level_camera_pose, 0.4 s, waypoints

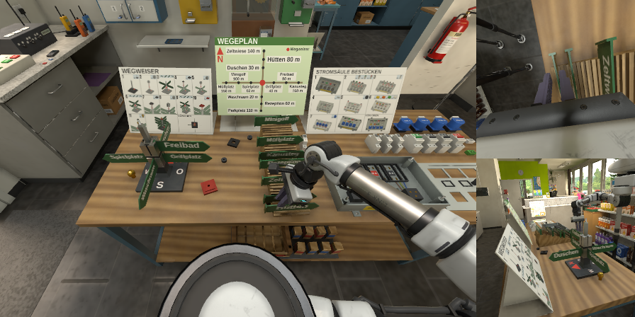R 137 548 289, -28 96 -2, -6 0 100, 15. Base. Camera 1462, 0 76 65, 100 0 0
R534637322472596498494500600015 B500500500

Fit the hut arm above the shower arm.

R534649322471596498494501600015
